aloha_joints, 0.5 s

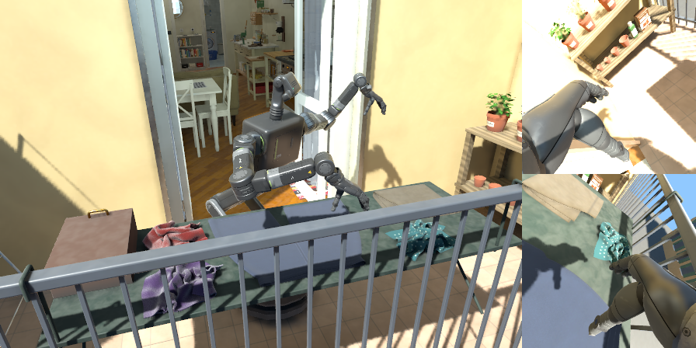R joints 93 47 -67 90 89 -70 -7, 590 -190 903, 0 0 -100, 68 74 0, 96, tips 15 -12 123, 21 106 124, 4 106 125, -13 107 122, -28 104 102. L joints -34 68 101 94 57 -110 12, 210 712 1004, -2 -2 -100, -63 -77 3, 96, tips 15 12 123, 21 -106 124, 4 -106 125, -13 -107 122, -28 -104 102. Torso joints 168. Base. Camera 1211 -1288 1623, -64 65 -42, 73 69 -4
[-0.589, 1.184, 1.769, 1.645, 0.988, -1.914, 0.218, 1.00, 0.015, 0.012, 0.123, 0.021, -0.106, 0.124, 0.004, -0.106, 0.125, -0.013, -0.107, 0.122, -0.028, -0.104, 0.102, 1.621, 0.828, -1.175, 1.570, 1.549, -1.223, -0.118, 1.00, 0.015, -0.012, 0.123, 0.021, 0.106, 0.124, 0.004, 0.106, 0.125, -0.013, 0.107, 0.122, -0.028, 0.104, 0.102, 0.168, 0.000, 0.000, 0.000]

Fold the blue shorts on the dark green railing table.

[-0.416, 1.141, 1.519, 1.667, 1.076, -1.867, 0.125, 1.00, 0.015, 0.012, 0.123, 0.021, -0.106, 0.124, 0.004, -0.106, 0.125, -0.013, -0.107, 0.122, -0.028, -0.104, 0.102, 1.623, 0.828, -1.174, 1.571, 1.550, -1.225, -0.117, 1.00, 0.015, -0.012, 0.123, 0.021, 0.106, 0.124, 0.004, 0.106, 0.125, -0.013, 0.107, 0.122, -0.028, 0.104, 0.102, 0.167, 0.000, 0.000, 0.000]
